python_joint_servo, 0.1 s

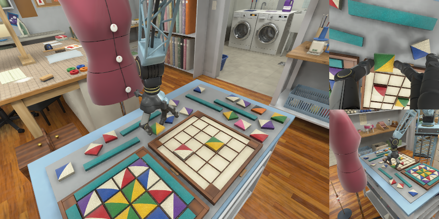R joints 6 59 -26 96 40 34 62, 694 -289 73, 1 0 -100, -45 -89 0, 52, tips 0 -39 176, 30 114 166, 0 36 178, -30 113 166. Torso joints 663. Base. Camera 499 240 563, 22 -78 -58, -97 -24 -5
arm.servo_j([0.108, 1.024, -0.447, 1.676, 0.706, 0.601, 1.079])
arm.gripper.move(0.052)
arm.move_thumb(0.000, -0.039, 0.176)
arm.move_index(0.030, 0.114, 0.166)
arm.move_middle(0.000, 0.036, 0.178)
arm.move_ring(-0.030, 0.113, 0.166)
torso.move(0.663)
base.move(0.000, 0.000, 0.000)

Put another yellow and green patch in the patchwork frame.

arm.servo_j([0.134, 0.967, -0.435, 1.789, 0.715, 0.549, 1.037])
arm.gripper.move(0.037)
arm.move_thumb(0.000, -0.036, 0.176)
arm.move_middle(0.000, 0.032, 0.178)
arm.move_ring(-0.030, 0.111, 0.168)
